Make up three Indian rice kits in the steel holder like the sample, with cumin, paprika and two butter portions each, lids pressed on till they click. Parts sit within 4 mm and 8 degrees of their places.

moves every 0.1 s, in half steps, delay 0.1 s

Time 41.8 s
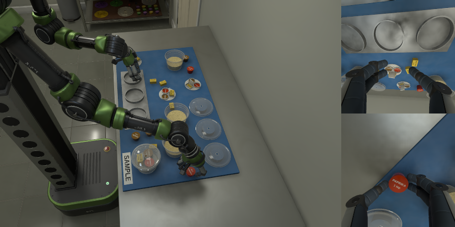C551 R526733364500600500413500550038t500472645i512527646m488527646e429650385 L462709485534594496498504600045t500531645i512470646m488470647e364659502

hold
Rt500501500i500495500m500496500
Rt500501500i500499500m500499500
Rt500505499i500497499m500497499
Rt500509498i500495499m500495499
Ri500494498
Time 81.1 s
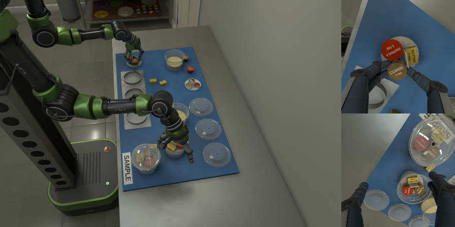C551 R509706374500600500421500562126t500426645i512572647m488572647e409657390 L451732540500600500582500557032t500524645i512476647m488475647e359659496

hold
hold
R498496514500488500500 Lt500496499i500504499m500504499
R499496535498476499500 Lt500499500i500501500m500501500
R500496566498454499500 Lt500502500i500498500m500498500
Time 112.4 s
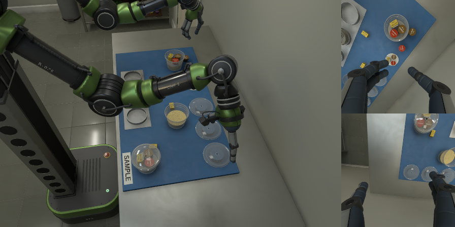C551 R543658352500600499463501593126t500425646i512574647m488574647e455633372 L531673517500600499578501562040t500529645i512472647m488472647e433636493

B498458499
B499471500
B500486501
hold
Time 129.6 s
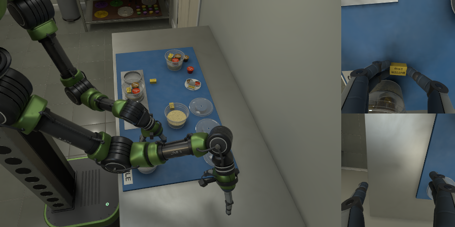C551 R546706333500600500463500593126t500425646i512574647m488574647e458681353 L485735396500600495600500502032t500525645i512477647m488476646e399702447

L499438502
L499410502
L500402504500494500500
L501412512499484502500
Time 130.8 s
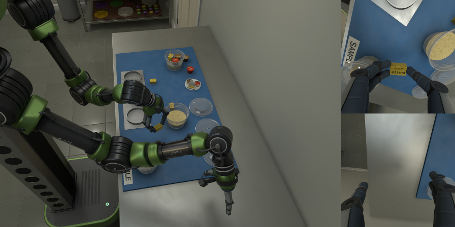C551 R546706333500600500463500593126t500425646i512574647m488574647e458681353 L490711407514598487576498565032t500525645i512477647m488476646e406699444

L518490551468420478500
L517492548465422477500
L517494548462424478500
L517496548457426478500
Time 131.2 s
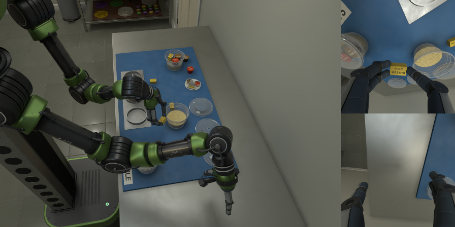C551 R546706333500600500463500593126t500425646i512574647m488574647e458681353 L494709415534592480540505591032t500525645i512477647m488476646e404701447

L519494549455428479500
L518496551452428480500
L518496551451430481500
L516496550449432482500
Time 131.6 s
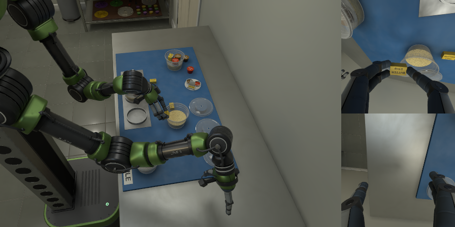C551 R546706333500600500463500593126t500425646i512574647m488574647e458681353 L498708422554581476503527596032t500525645i512477647m488476646e401702451

L519498549446434483500
L519496549445436485500
L521498550443436489500
L520498551440438491500
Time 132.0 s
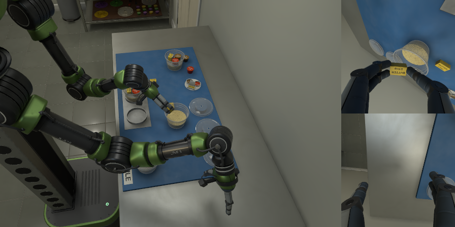C551 R546706333500600500463500593126t500425646i512574647m488574647e458681353 L501708430569568476474554580032t500525645i512477647m488477646e398704456

L520498551438440495500
L520500551438442500500
L522500552437442501500
L522500552437442506500
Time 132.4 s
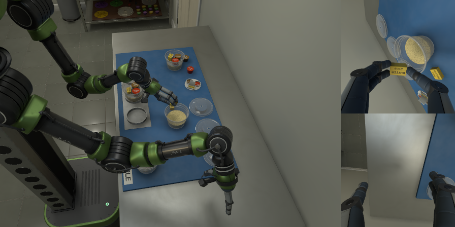C551 R546706333500600500463500593126t500425646i512574647m488574647e458681353 L505708438578559480454577545032t500525645i512477647m488477646e397704459

L524500551438442510500
L524498551439444513500
L524498551440444518500
L523500551441444521500
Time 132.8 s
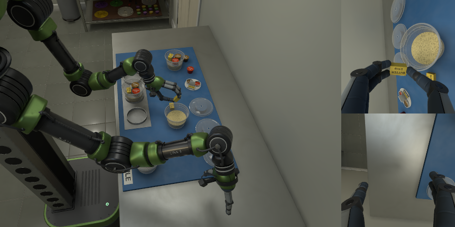C551 R546706333500600500463500593126t500425646i512574647m488574647e458681353 L510708446581557486442582500032t500525645i512477647m488477646e399704462

L523498551441442525500
L523500551444442529500
L525498550445440532500
L523500549449438533500
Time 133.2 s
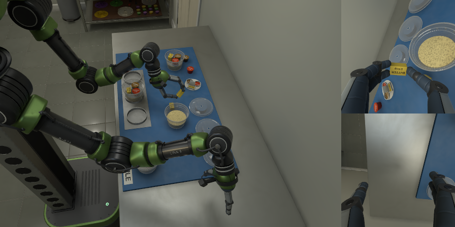C551 R546706333500600500463500593126t500425646i512574647m488574647e458681353 L514708454576565492439566456032t500525645i512477647m488477646e405702465

L523502549452436537500
L524502547455436539500
L524502547457434539500
L522502546459432540500
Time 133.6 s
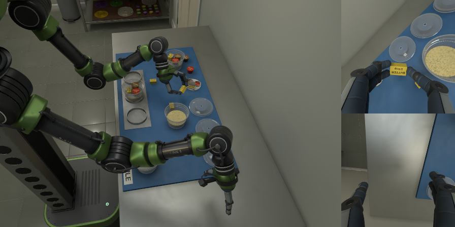C551 R546706333500600500463500593126t500425646i512574647m488574647e458681353 L518709462563578497451538422032t500525645i512477647m488477646e413699469

L522502546462430542500
L523502544467430542500
L525502545471428544500
L523504544473426543500
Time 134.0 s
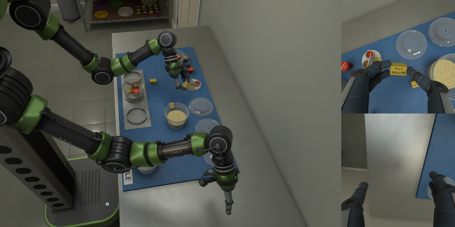C551 R546706333500600500463500593126t500425646i512574647m488574647e458681353 L522710469544590501480511403032t500525645i512477647m488477646e422694473

L522506546478424543500
L523506544480424542500
L525508545483422541500
L525510545488420539500
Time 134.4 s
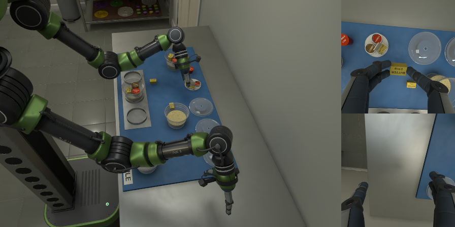C551 R546706333500600500463500593126t500425646i512574647m488574647e458681353 L525711477520598502521498402032t500525645i512477647m488477646e430688476

L524512547492418536500
L524514547497418534500
L524516547501416531500
L524520547503416526500
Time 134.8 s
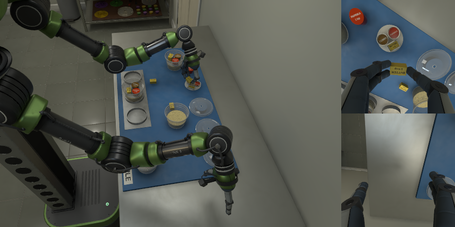C551 R546706333500600500463500593126t500425646i512574647m488574647e458681353 L529714484497600501562503421032t500525645i512477647m488477646e437682479

L522526546506420520500
L521532541507428512500
L514534531507446508500
L507534519505466503500
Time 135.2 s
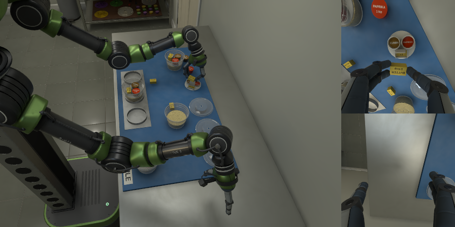C551 R546706333500600500463500593126t500425646i512574647m488574647e458681353 L533718491485599500588513455032t500525645i512477647m488477646e442677481

L502528510
L498518504503494499500
L497510501
hold
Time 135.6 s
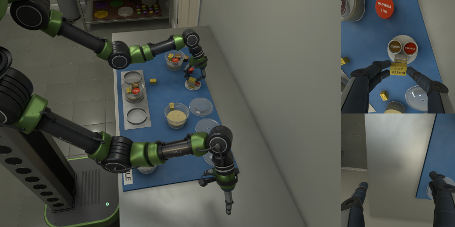C551 R546706333500600500463500593126t500425646i512574647m488574647e458681353 L534723493484599500593515465032t500525645i512477647m488477646e442677481

L498502499
hold
hold
hold
hold
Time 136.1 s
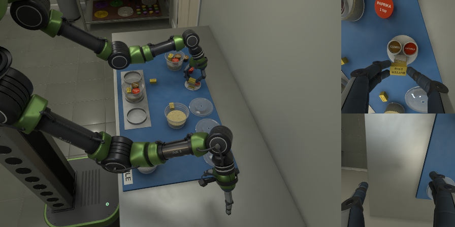C551 R546706333500600500463500593126t500425646i512574647m488574647e458681353 L534723493484599501593515465032t500525645i512477647m488477646e442677480

hold
hold
L496498498
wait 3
L495512502498500499500
L495526502498502499500
L496540505
L497544505
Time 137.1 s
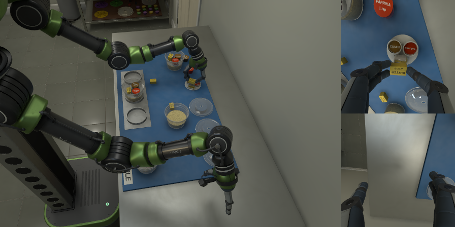C551 R546706333500600500463500593126t500425646i512574647m488574647e458681353 L533725493484599500592515465032t500525645i512477647m488477646e441677480

L500536504
L502526501
L504518500
L504514497499500497500
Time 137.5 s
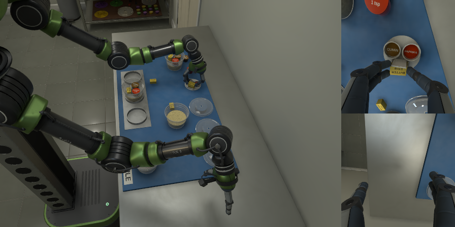C551 R546706333500600500463500593126t500425646i512574647m488574647e458681353 L534731493484599500592515464032t500525645i512477647m488477646e441677481

L498514499494500484500
L492510503490500473500
L489506504491500476500
L492500503494500484500
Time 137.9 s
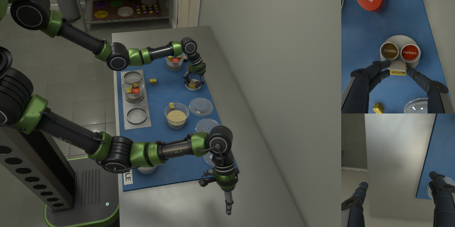C551 R546706333500600500463500593126t500425646i512574647m488574647e458681353 L534734493490600498593508464032t500525645i512477647m488477646e439680481

hold
L497502501
hold
hold
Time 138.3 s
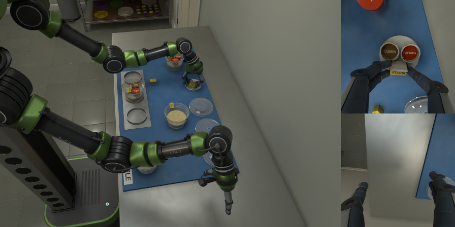C551 R546706333500600500463500593126t500425646i512574647m488574647e458681353 L534734494497600495593501464032t500526645i512477646m488477646e435683481

Lt500497499i500502500m500502500
Lt500499500i500500501m500501500
Lt500502500i500498500m500498500
Lt500503500i500497500m500497500
Lt500503500i500496500m500496500
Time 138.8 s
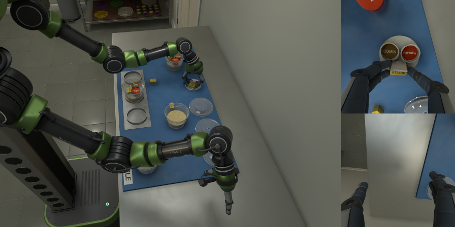C551 R546706333500600500463500593126t500425646i512574647m488574647e458681353 L534734494497600496593501464034t500527646i512477646m488476647e435683481

hold
Li500496501
Li500495501
L496490500i500495501
L496468500i500494501
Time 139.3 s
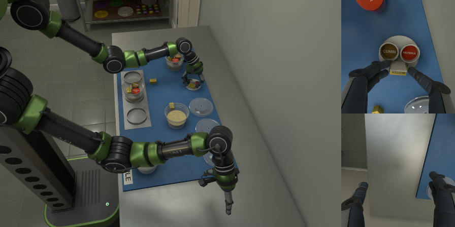C551 R546706333500600500463500593126t500425646i512574647m488574647e458681353 L534734494497600495593501464039t500530646i512475646m488472647e435683481

L491442500
L484420501502498501500i500499500
L452420508508492502500
L407434518516486503500i500501500m500499500
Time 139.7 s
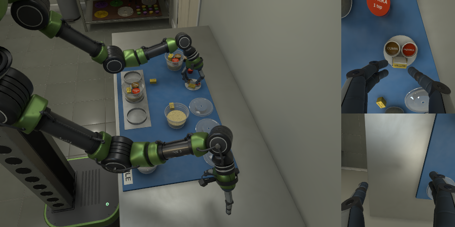C551 R546706333500600500463500593126t500425646i512574647m488574647e458681353 L533725494497600496593501464041t500530646i512471647m488472647e435684481

L365456524523480502500
L337476531525474503500
L325494532528472502500
L322510535528472502500
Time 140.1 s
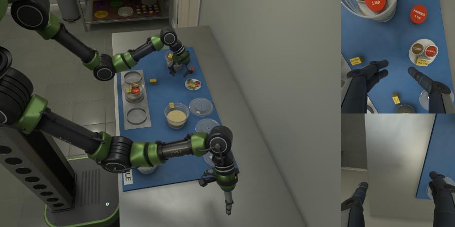C551 R546706333500600500463500593126t500425646i512574647m488574647e458681353 L512718498497600507597505475041t500530646i512471647m488472647e422693478

L332526533529474500500
L349540528526478501500
L386546521520482500500
L427546514
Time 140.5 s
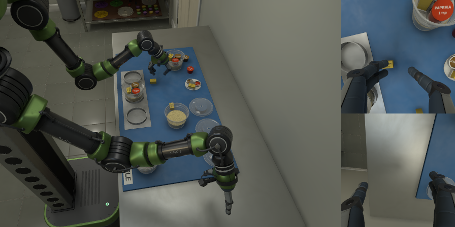C551 R546706333500600500463500593126t500425646i512574647m488574647e458681353 L486722503495598521599507490041t500530646i512471647m488471647e399704473

L463536507506494501500
L485524504
hold
L497506501
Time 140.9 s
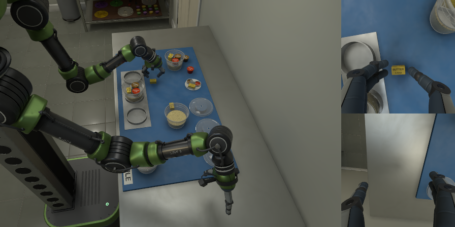C551 R546706333500600500463500593126t500425646i512574647m488574647e458681353 L480728505494597525600508494041t500530646i512471647m488471647e389706470

hold
hold
hold
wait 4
L500500500
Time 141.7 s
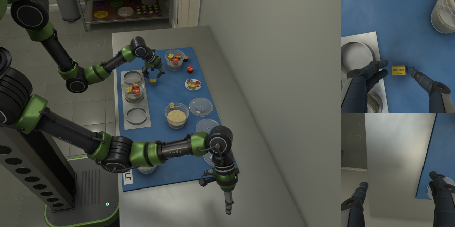C551 R546706333500600500463500593126t500425646i512574647m488574647e458681353 L480729505494597525599508494041t500530646i512471647m488471647e389706470

hold
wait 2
L496512498501500498500t500502500i500498500m500498500
L497524496
L495530496
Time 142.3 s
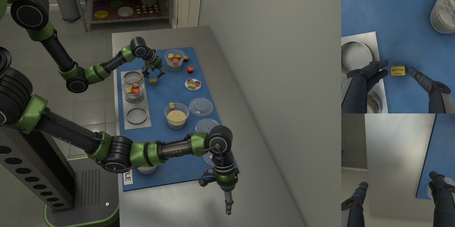C551 R546706333500600500463500593126t500425646i512574647m488574647e458681353 L480729505494597525600508494042t500530646i512471647m488471647e389706470

L496528498
L498520499
L498514499
L498508499
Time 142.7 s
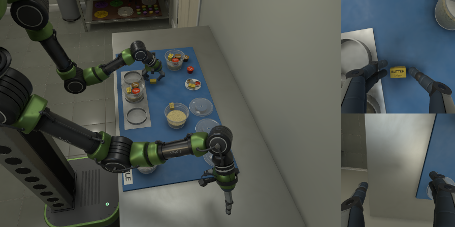C551 R546706333500600500463500593126t500425646i512574647m488574647e458681353 L480734504494597525600508494045t500531645i512470647m488470647e387706469

L497504501
hold
hold
hold
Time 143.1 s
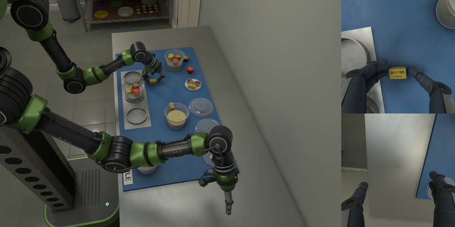C551 R546706333500600500463500593126t500425646i512574647m488574647e458681353 L480735504494597525600507494045t500531645i512470647m488470647e386707469

Lt500496500i500504500m500504500
Lt500495500i500505500m500505500
Lt500495500i500505500m500505500
Lt500495500i500505500m500505500
Lt500499500i500501500m500501500
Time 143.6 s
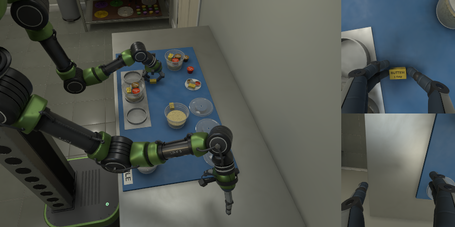C551 R546706333500600500463500593126t500425646i512574647m488574647e458681353 L480735504494597525600507494035t500527645i512474647m488474647e386707469

Lt500496499i500503499m500503499
Lt500495499i500504499m500505499
L498498499
L498494499t500495499m500505499
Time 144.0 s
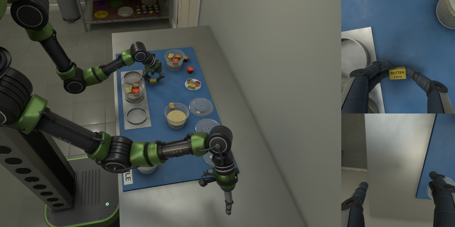C551 R546706333500600500463500593126t500425646i512574647m488574647e458681353 L480735504494597525600507494030t500524645i512478646m488475647e386707469

L498478499i500502500m500506499
L497456496500502500500i500502500
L492420480498512499500
L482390458496528500500m500507499
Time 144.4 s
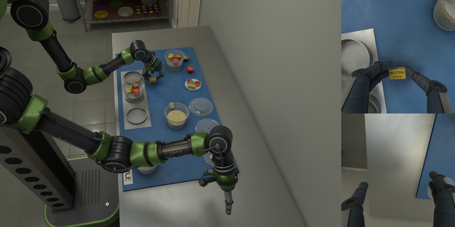C551 R546706333500600500463500593126t500425646i512574647m488574647e458681353 L480731504494597525599508493028t500523645i512480646m488475647e387706469

L471384426493548501500
L462394402492564503500
L455418386494576504500
L450440377494582504500
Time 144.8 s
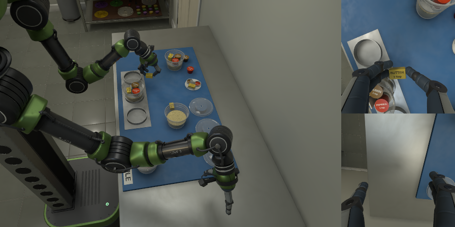C551 R546706333500600500463500593126t500425646i512574647m488574647e458681353 L476714492500597523594507468028t500523645i512481646m488476647e389706469

L449460374495586502500
L449472374496586500500
L450482372498586499500
L450490372500586500500
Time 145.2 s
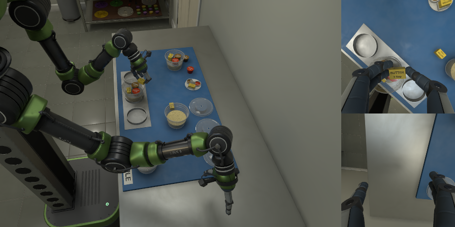C551 R546706333500600500463500593126t500425646i512574647m488574647e458681353 L468707472510598519570507429028t500523645i512481646m488476647e386707467

L450498372501586498500
L451504375504584497500
L455506386504576495500
L459508401504568495500
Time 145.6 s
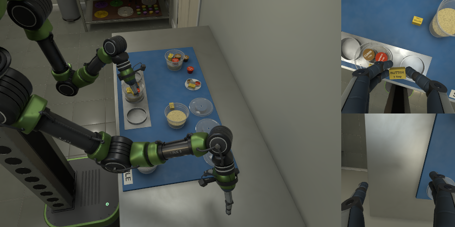C551 R546706333500600500463500593126t500425646i512574647m488574647e458681353 L461706452519597514530508405028t500523645i512481646m488476647e381707465

L469508426504552497500
L477508449503536499500
L487504472
hold
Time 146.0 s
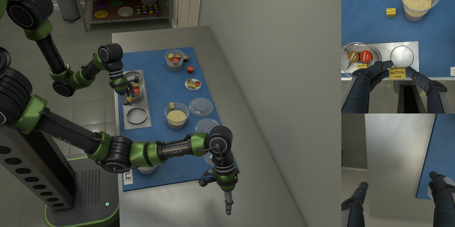C551 R546706333500600500463500593126t500425646i512574647m488574647e458681353 L457707440524596511503511401028t500523645i512481646m488476647e378707465

hold
hold
hold
B500501500
B500509500
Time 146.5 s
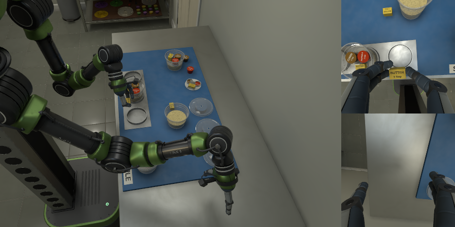C551 R546706333500600500463500593126t500425646i512574647m488574647e458681353 L456708439524596510501511401028t500523645i512481646m488476647e378707465

B501523500
B501539500
Li500501500m500508498 B502550500
B502555500
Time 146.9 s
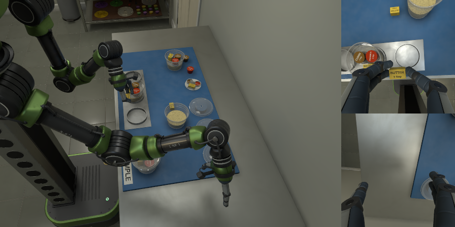C551 R544707343500600500464500593126t500425646i512574647m488574647e457681362 L455708449524596511501511401028t500523645i512481646m488476647e377707473

B502554500
B501546499
B501532499
B500516500
